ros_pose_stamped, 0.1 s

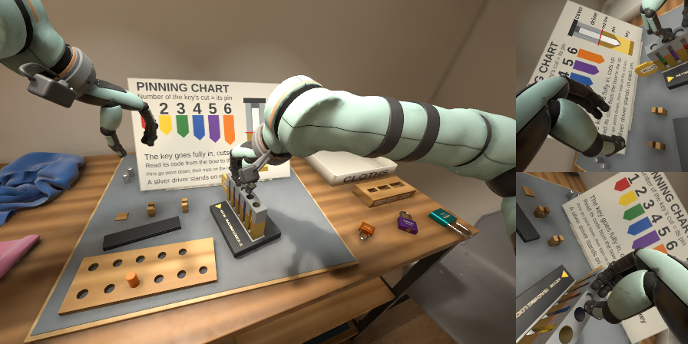R 560 -100 125, 8 -4 -100, 92 39 5, 14, tips 12 25 104, 18 52 105, 4 52 105. L 608 85 196, 7 4 -100, -73 68 -2, 36, tips 13 -15 105, 18 -64 105, 3 -64 106. Base. Head -16 17. Camera 259 -25 372, 78 -26 -57, -26 -96 9
right_pose: {position: {x: 0.5605, y: -0.0998, z: 0.1248}, orientation: {x: 0.552, y: 0.833, z: 0.003, w: 0.044}}
right_gripper: {position: 0.0140}
right_thumb: {thumb_x: 0.0123, thumb_y: 0.0254, thumb_z: 0.1041}
right_index: {index_x: 0.0178, index_y: 0.0523, index_z: 0.1054}
right_middle: {middle_x: 0.0039, middle_y: 0.0517, middle_z: 0.1055}
left_pose: {position: {x: 0.6079, y: 0.0850, z: 0.1961}, orientation: {x: -0.400, y: 0.916, z: 0.006, w: 0.038}}
left_gripper: {position: 0.0363}
left_thumb: {thumb_x: 0.0130, thumb_y: -0.0149, thumb_z: 0.1045}
left_index: {index_x: 0.0177, index_y: -0.0638, index_z: 0.1054}
left_middle: {middle_x: 0.0031, middle_y: -0.0637, middle_z: 0.1055}
base: {forward: 0.0000, left: 0.0000, turn_left: 0.000}
head: {pan: -0.275, tilt: 0.290}

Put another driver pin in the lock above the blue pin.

right_pose: {position: {x: 0.5622, y: -0.1021, z: 0.1421}, orientation: {x: 0.552, y: 0.833, z: 0.003, w: 0.044}}
right_gripper: {position: 0.0256}
right_thumb: {thumb_x: 0.0123, thumb_y: 0.0193, thumb_z: 0.1051}
right_index: {index_x: 0.0178, index_y: 0.0593, index_z: 0.1054}
right_middle: {middle_x: 0.0039, middle_y: 0.0597, middle_z: 0.1055}
left_pose: {position: {x: 0.6166, y: 0.0891, z: 0.2094}, orientation: {x: -0.432, y: 0.901, z: 0.004, w: 0.035}}
left_gripper: {position: 0.0293}
left_thumb: {thumb_x: 0.0130, thumb_y: -0.0199, thumb_z: 0.1045}
left_index: {index_x: 0.0177, index_y: -0.0608, index_z: 0.1054}
left_middle: {middle_x: 0.0031, middle_y: -0.0617, middle_z: 0.1055}
base: {forward: 0.0001, left: 0.0000, turn_left: 0.000}
